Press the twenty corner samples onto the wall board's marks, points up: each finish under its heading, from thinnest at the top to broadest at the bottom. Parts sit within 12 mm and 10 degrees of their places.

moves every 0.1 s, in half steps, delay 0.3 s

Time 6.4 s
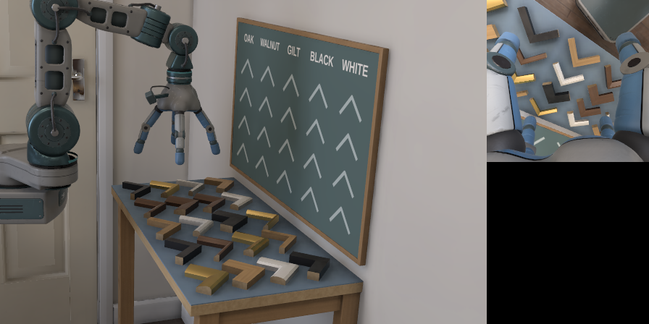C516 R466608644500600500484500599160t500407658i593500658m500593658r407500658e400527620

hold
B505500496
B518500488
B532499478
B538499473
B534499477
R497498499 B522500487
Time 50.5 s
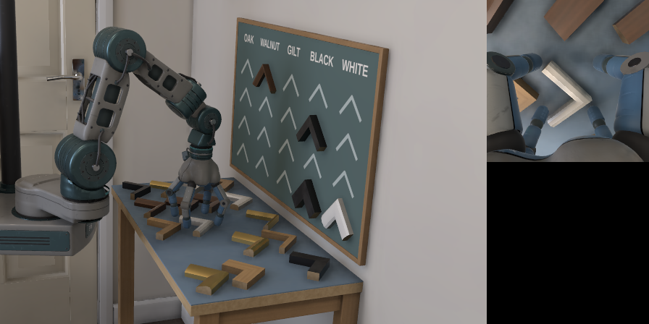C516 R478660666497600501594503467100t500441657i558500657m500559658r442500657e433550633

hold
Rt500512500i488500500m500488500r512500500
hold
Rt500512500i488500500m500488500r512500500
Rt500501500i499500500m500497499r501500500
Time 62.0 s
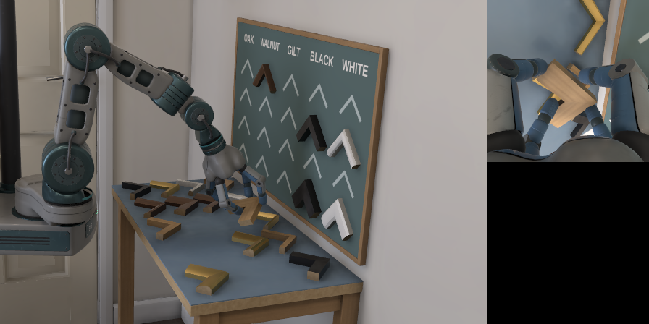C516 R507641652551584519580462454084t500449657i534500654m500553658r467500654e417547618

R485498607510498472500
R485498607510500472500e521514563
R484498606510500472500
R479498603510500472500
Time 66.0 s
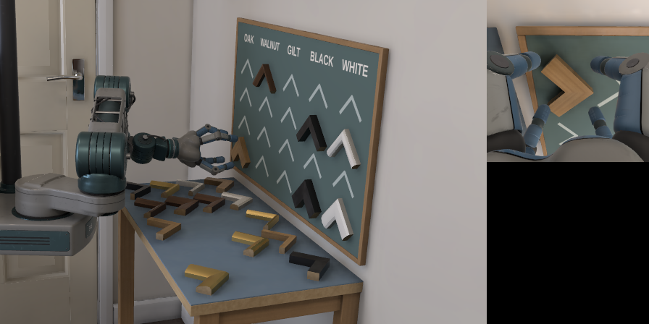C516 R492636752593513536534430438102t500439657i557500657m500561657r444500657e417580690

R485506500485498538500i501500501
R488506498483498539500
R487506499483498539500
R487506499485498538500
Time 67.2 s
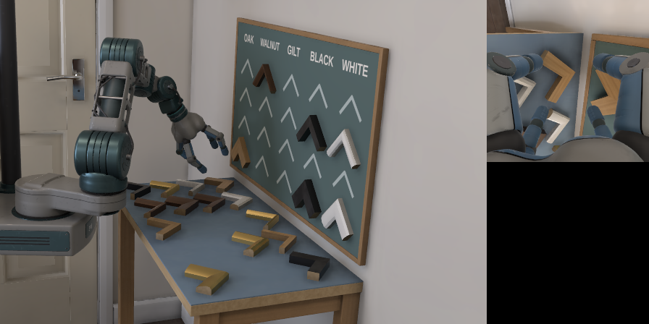C516 R480641750552582523582460459098t500441658i559500658m500559658r441500658e428559674

R478526494484498536500
R477536492484500536500
R477544492485500538500
R479544491486500536500
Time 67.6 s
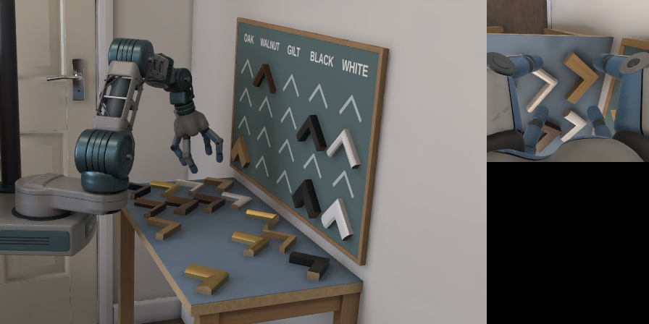C516 R474645748524596512592481465098t500441658i559500658m500559658r441500658e435561677

R486530493490500523500
R495512498496500510500
hold
hold
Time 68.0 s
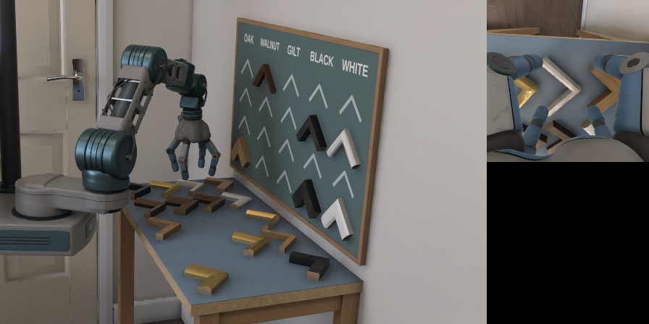C516 R469653746500600502594500466098t500441658i559500658m500559658r441500658e443565682

R500502500
hold
R499502498
R497508499
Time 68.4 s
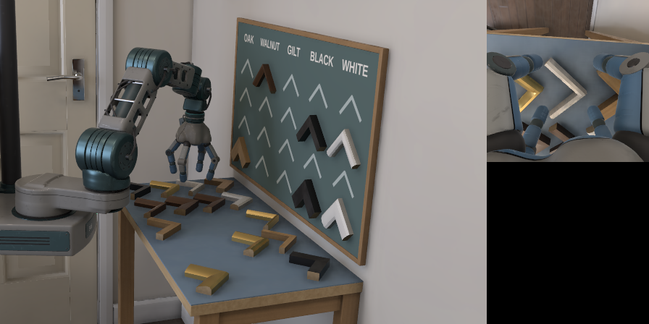C516 R468653746498600501594503466098t500441658i559500658m500559658r441500658e443566682

R496516500501502502500
R497530499
R500538500e505518507
R500528500e503518503
R500510500
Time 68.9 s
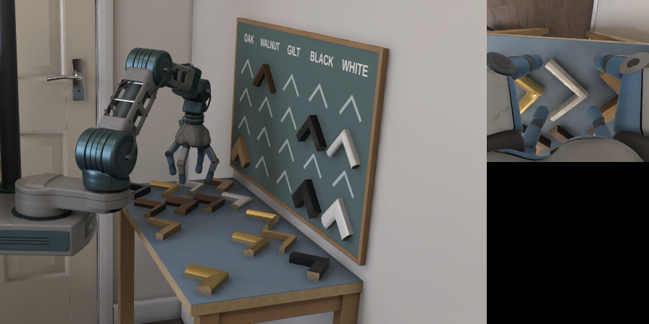C516 R468656746497600501594503466098t500441658i559500658m500559658r441500658e444567683

hold
hold
hold
Rt500512500i488500500m500488500r512500500
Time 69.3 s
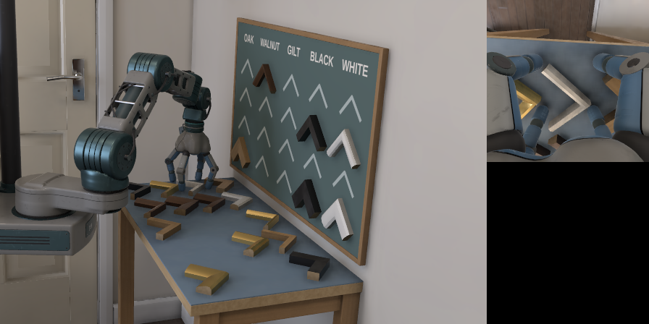C516 R468660746497600501594503466098t500441658i559500658m500559658r441500658e444569683

R501500502
Rt500512500i488500500m500488500r512500500
Rt500501499i499500499m500497499r501500499
Rt500504498i495500498m500490498r505500498
R500498500t500508498i490500497m500484497r510500497
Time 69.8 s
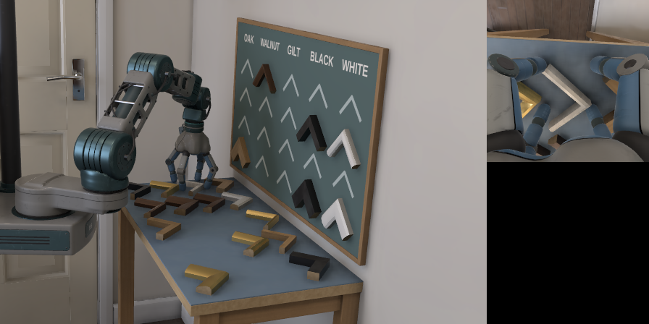C516 R468660746497600501594503466086t500449658i551500658m500554658r449500658e444569683

R500486500t500510498i489500497m500483497
R503472497501500497500t500513498i489500498m500481497r511500498
R517462478504500490500t500514498
R532456457507500480500m500480496
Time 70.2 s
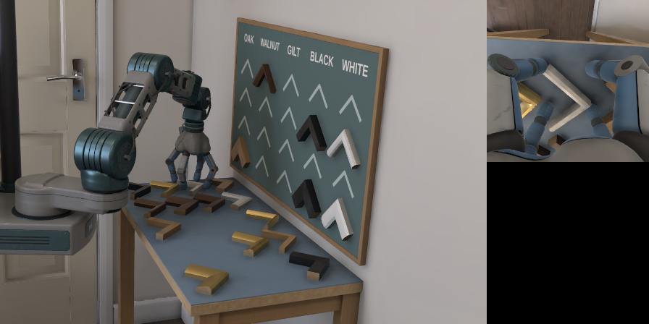C516 R468660746497600501594503466085t500449657i542500656m500553657r458500656e444569683

R543452440510500477500
R546452432511500474500
R549456424511502474500
R550456422509502475500
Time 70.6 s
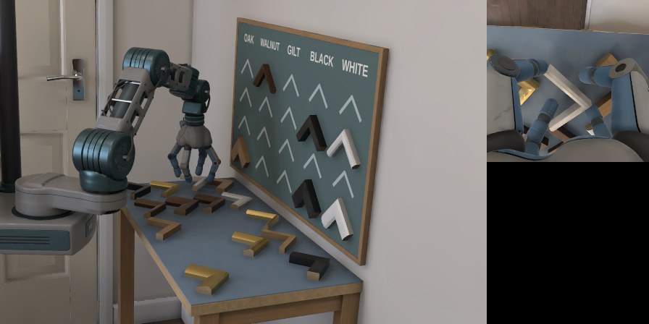C516 R471653742504600504594498466084t500450657i534500654m500553658r466500654e441564677

R551458419509502475500
R551458419509500475500
R551456417509500475500
R551456417509502475500
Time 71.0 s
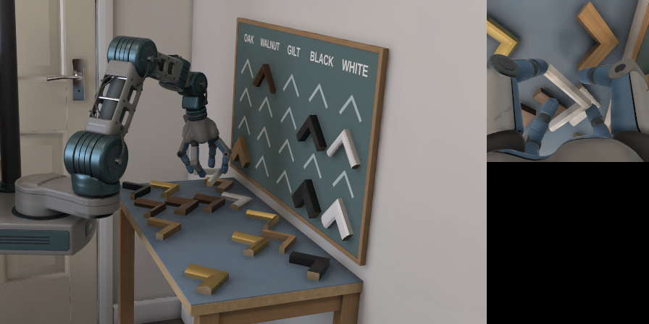C516 R483643725524596513592482464084t500450657i534500654m500553658r466500654e433555656

R551456417511502474500
R550456415509502475500
R548454416510502477500
R548454416512502476500
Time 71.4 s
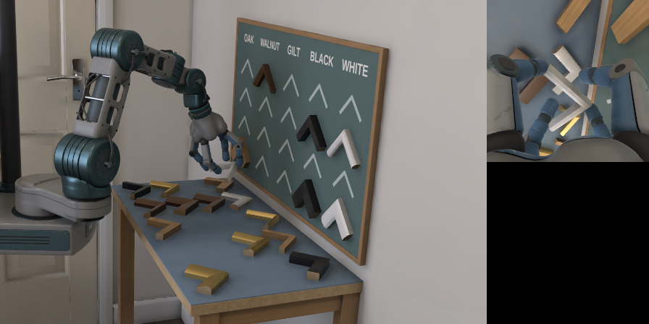C516 R494633708542589520587468462084t500450657i534500654m500553658r466500654e427550639

R549452413511502474500
R547452414509500475500
R547450414509502475500
R547450414511502474500
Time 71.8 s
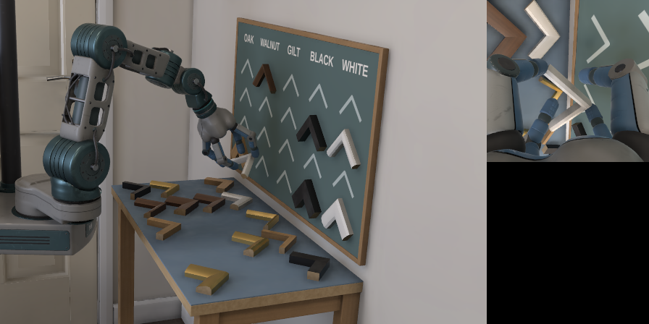C516 R504625692555580525580458458084t500450657i534500654m500553658r466500654e421548628

R547450414511500474500
R545450413512500476500
R545448413512502476500
R545446413511502474500
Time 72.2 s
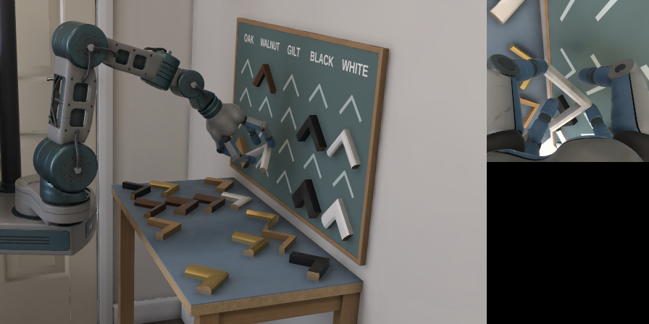C516 R515613672570564531570445454084t500450657i534500654m500553658r466500654e411546616

R545448413511500474500
R542448412511500474500
R542446412511502474500
R543446414511502474500e516514474
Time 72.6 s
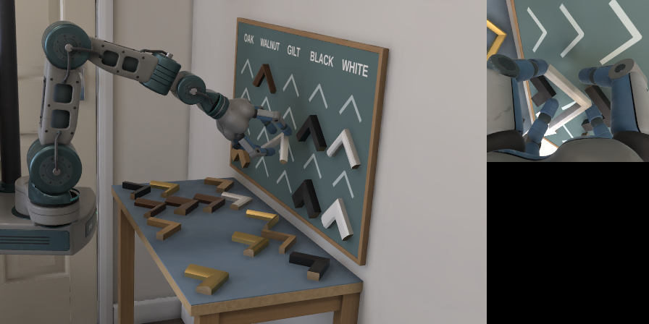C516 R525601654581548535559438449084t500450657i534500654m500553658r466500654e407547611

R546446415511500474500
R544448416511500474500
R549448422511500474500
R554450431511500474500
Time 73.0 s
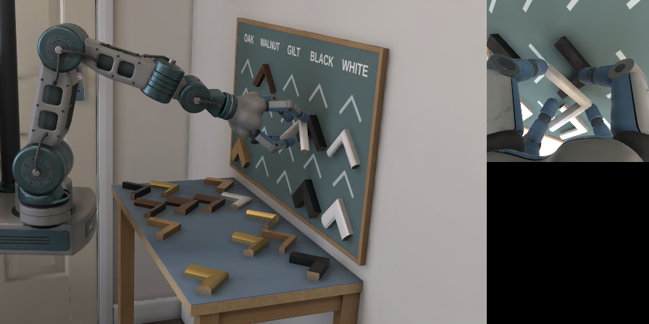C516 R534590636588530537546432443084t500450657i534500654m500553658r466500654e410549606

R560452439511502474500
R557458455510502477500
R538474476507500484500
hold
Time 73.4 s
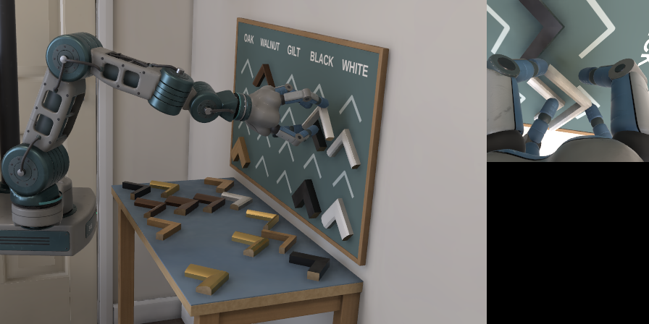C516 R545578620592510538534429438084t500450657i533500654m500553658r466500654e420553600

hold
hold
hold
R500500500
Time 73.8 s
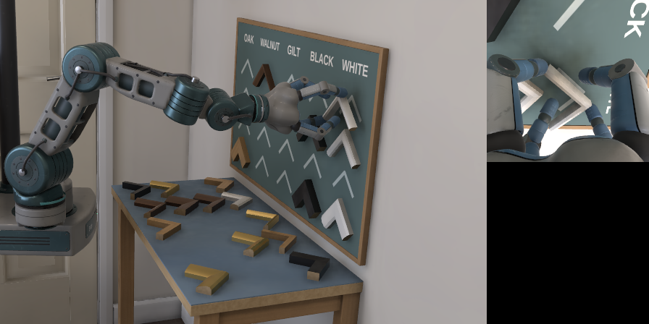C516 R551573615592501538527429435084t500450657i533500654m500553658r466500654e425555598

R503500501
R516500507501502502500
R529500512501504502500
R529500514
R523500510
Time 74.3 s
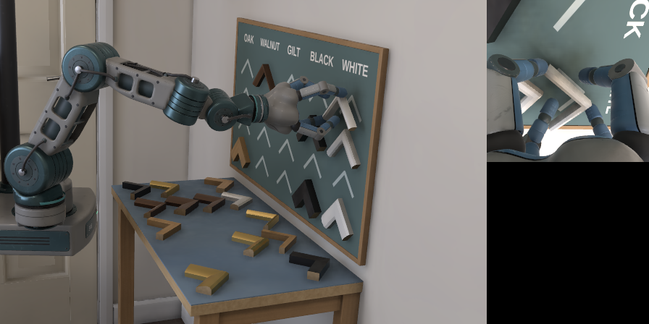C516 R552573616592501538527429435084t500450657i533500654m500553658r466500654e426555598

R512498504
hold
hold
R505500502t500510499m500486498
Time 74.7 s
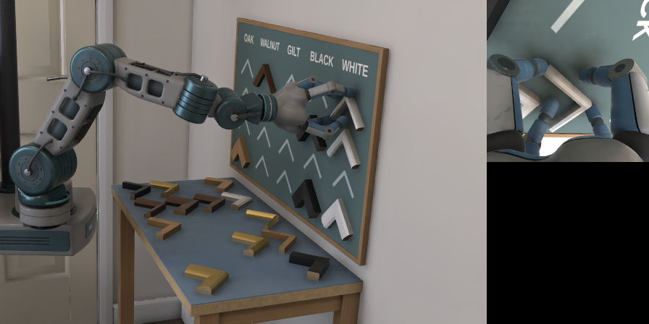C516 R556573618593501537527429435084t500450657i534500654m500553657r466500654e429556599

R503500501t500503500m500495500
Rt500499500i501500500m500501500r499500500
R500500500t500497500i503500500m500503500r497500500
R484500493t500495500i506500501m500505500r494500501
R464504484499500503500t500489500i521500502m500511500r479500502
R451524479495500515500t500493500i521500503m500509500r479500503
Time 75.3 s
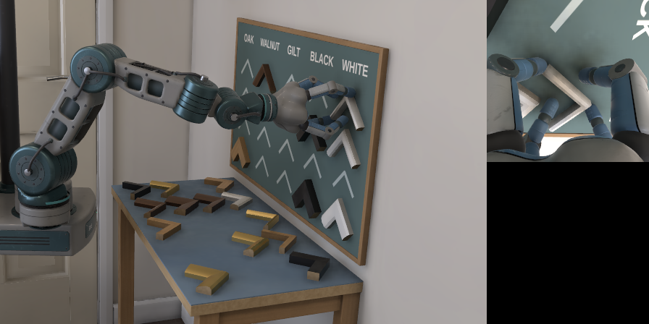C516 R556573618593501537527429434087t500448657i534500654m500554657r466500654e429556599

R451550479490500528500t500498500i517500502m500502500r483500502
R455566479486498536500t500502500i509500501m500497500r491500501
R457572479485498538500
R456576477485498538500
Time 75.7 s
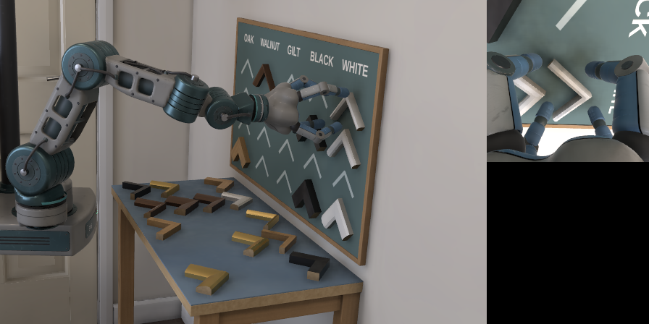C516 R550575615593505536529430435104t500439657i549500657m500562658r451500656e423554599

R454578477485500538500
R454576477484500536500i501500500r499500500
R452574478484498536500e490502496
R452574476485498538500
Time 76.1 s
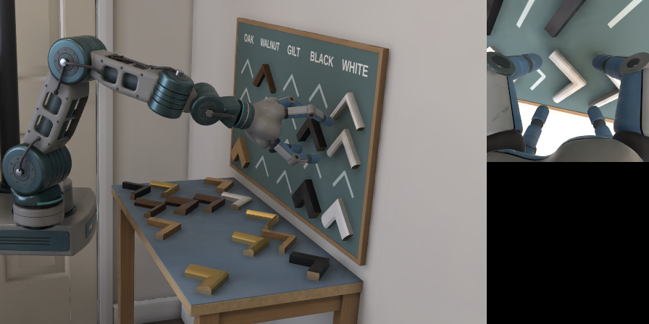C516 R541591611588532535548434443100t500441657i558500658m500560658r442500657e418552598

R449574475485500538500
R450574477485500538500
R449572475485500538500
R446570472485500538500
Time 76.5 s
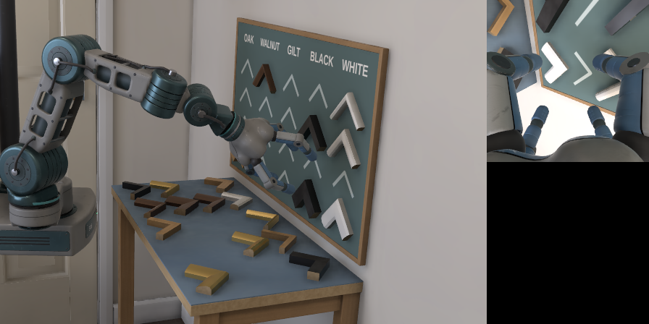C516 R529610605574560530566444450100t500441657i558500658m500560658r442500657e415552598

R444568473485498538500
R444568473485498538500
R444566473484500536500
R442562474483500537500
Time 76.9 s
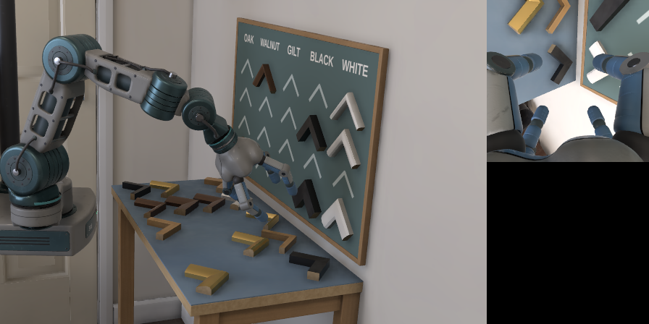C516 R517625599555581523580459456100t500441657i558500658m500559658r442500657e416552598

R442560474483500537500
R444558473485500538500
R445556475485500538500
R447552476484498536500
